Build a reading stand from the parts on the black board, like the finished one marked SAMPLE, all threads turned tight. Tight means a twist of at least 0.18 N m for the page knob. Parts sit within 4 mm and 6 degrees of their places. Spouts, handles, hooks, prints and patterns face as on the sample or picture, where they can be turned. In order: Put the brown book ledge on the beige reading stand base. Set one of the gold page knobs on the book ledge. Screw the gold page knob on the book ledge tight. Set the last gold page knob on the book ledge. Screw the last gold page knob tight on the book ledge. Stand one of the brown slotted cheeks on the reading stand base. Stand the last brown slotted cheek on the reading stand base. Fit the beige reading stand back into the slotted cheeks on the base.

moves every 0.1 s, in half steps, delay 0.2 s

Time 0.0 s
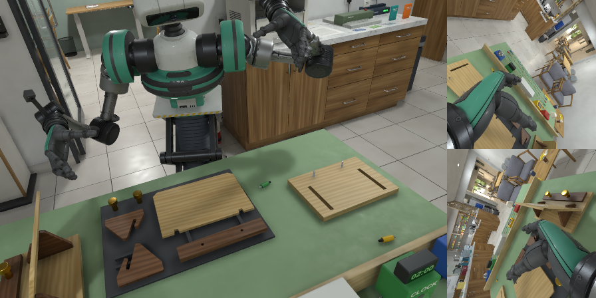C534 R401603412593504465466538414096t515488623i521606624m504606625r487607622l472604602e368647516 L528554436447525419417463543096t515512623i521394624m504394625r487393622l472396602e578595521

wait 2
Li501500500r500511501l500502501
Li502500500m501500500r500542494l502524507
Lm502500500r502564467l506554496
Lr503553448l507562468
Li501500500r502525453l504539454
Lr501504475l501512464
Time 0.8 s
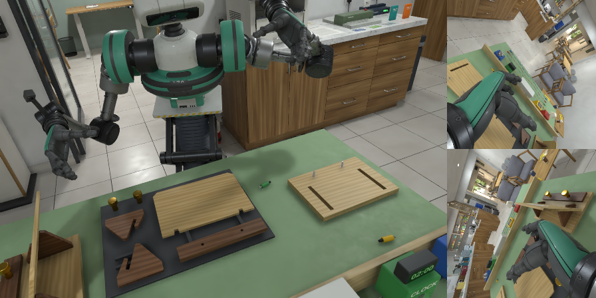C534 R401603412593504465466538414096t515488623i521606624m504606625r487607622l472604602e368647516 L528554436447525419417463543096t515512623i522395624m504394625r487421621l473409608e578595521

Ll500500483
Lr500499497
Ll501500496
Ri501500500r500489501l500498501 Lr500500499
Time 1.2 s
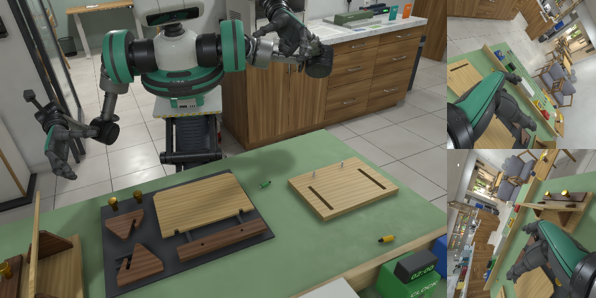C534 R401603412593504465466538414096t515488623i521606624m504606625r487607622l472604602e368647516 L528554436447525419417463543096t515512623i524395624m506394625r490460568l478461563e578595521

Ri502500500m501500500r500458494l502476507
Rm502500500r502436467l506446496
Rm502500500r503448447l507438468
Ri501500500r502476454l504461454
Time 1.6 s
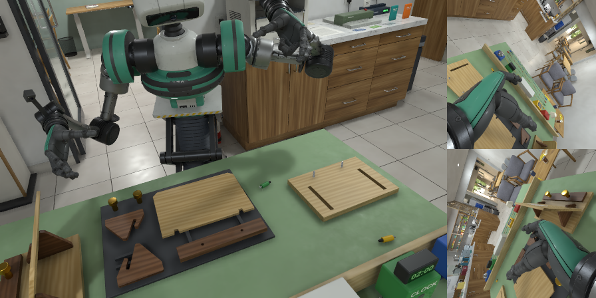C534 R401603412593504465466538414096t515488623i522605624m504606625r487592623l472599605e368647516 L528554436447525419417463543096t515512623i524395624m506394625r490460566l479461559e578595521

Rr501496475l501488464
Rr500500493l500500483
hold
Rr500500498l501500496
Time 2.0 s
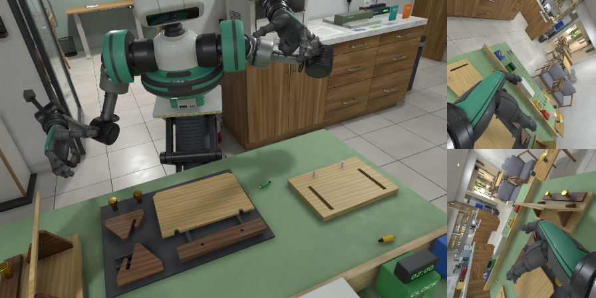C534 R401603412593504465466538414096t515488623i524605624m506606625r490540570l478539566e368647516 L528554436447525419417463543096t515512623i524395624m506394625r490460566l479461559e578595521

L494500498499502504500
L485500493499508510500
L476500488500512516500
L466500484499516523500
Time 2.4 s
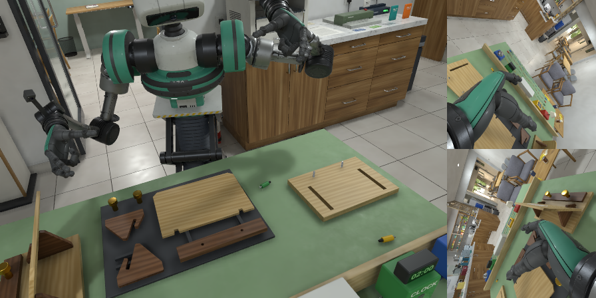C534 R401603412593504465466538414096t515488623i524605624m506606625r490540567l478539560e368647516 L528554436447524419417463543096t515512623i524395624m506394625r490460566l479461559e578595521

L458500482498520533500
L449496480499526541500
L443492480501530548500e492520482
L438484480500532555500e492520485
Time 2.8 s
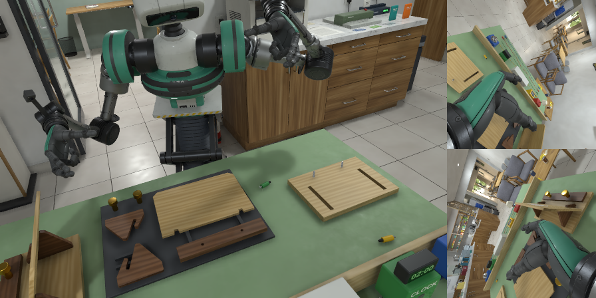C534 R401603412593504465466538414096t515488623i524605624m506606625r490540566l479539559e368647516 L521554433437516424428453550096t515512623i524395624m506394625r490460566l479461559e577597520

L433476482502532565500e489524480
L434468485505534573500e485526474
L438460486510538580500e482528469
L445452484512538587500e479528466
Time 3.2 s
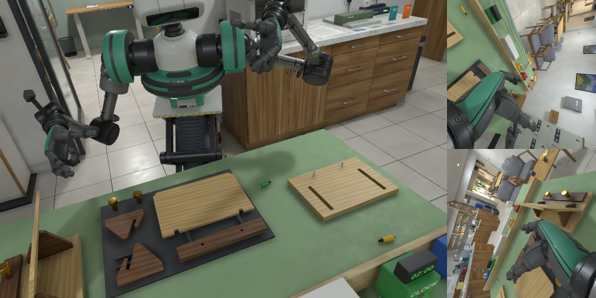C534 R401603412593504465466538414096t515488623i524605624m506606625r490540566l479539559e368647516 L506550429420484442469428563096t515512623i524395624m506394625r490460566l479461559e575601516

L456444480517538594500e478528465
L471442475521538601500e476526463
L488444465529536604500e473526461
L501454453535534607500e470524458
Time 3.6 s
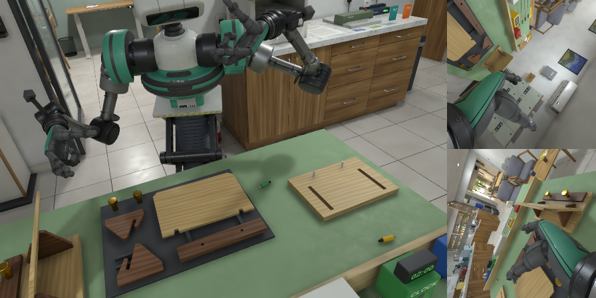C534 R401603412593504465466538414096t515488623i524605624m506606625r490540566l479539559e368647516 L495538427431440459534423554096t515512623i524395624m506394625r490460566l479461559e571606509

L511466438540534609500e469522457
L519486424545532610500e467518456
L522510408550528610500
L518538397556524607500
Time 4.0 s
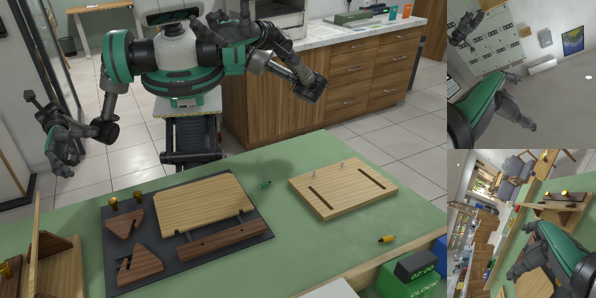C534 R401603412593504465466538414096t515488623i524605624m506606625r490540566l479539559e368647516 L496527416479416451591464522096t515512623i524395624m506394625r490460566l479461559e565611500

L509566392560522602500
L498594392564516597500e460504458
L486620398566510592500e463496457
L472638410569502586500e462494459
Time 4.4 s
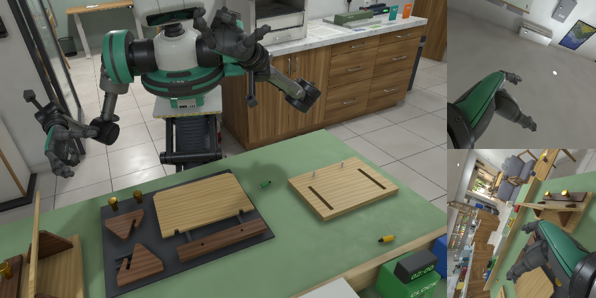C534 R401603412593504465466538414096t515488623i524605624m506606625r490540566l479539559e368647516 L501535394524445420594535504096t515512623i524395624m506394625r490460566l479461559e556614490

L459658425572498578500e457494458
L446670443575494573500e456488459
L436680463578488565500e454486458
L434676488579484558500e452480458
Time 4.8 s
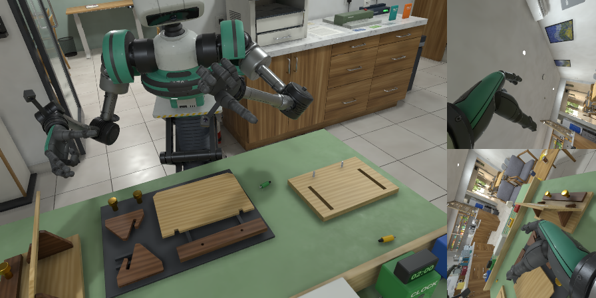C534 R401603412593504465466538414096t515488623i524605624m506606625r490540566l479539559e368647516 L496565374536511407557576531096t515512623i524395624m506394625r490460566l479461559e548613481

L437664509576480550500e456478462
L451636523568476540500e459476467
L470608532562472532500e468476473
L490578533553470527500e476474479
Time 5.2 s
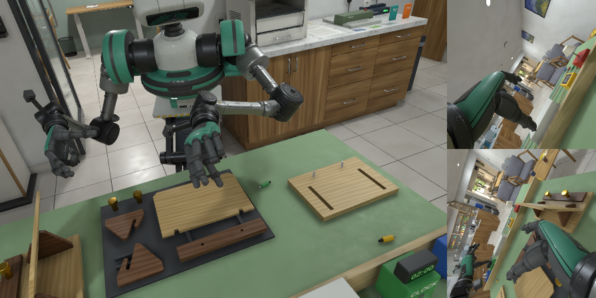C534 R401603412593504465466538414096t515488623i524605624m506606625r490540566l479539559e368647516 L484601371528566430524565572096t515512623i524395624m506394625r490460566l479461559e538610473

L507552532546470526500e486478485
L519528527537470527500e495478490
L526512522530472523500e502480494
L525500517524476521500e504482495
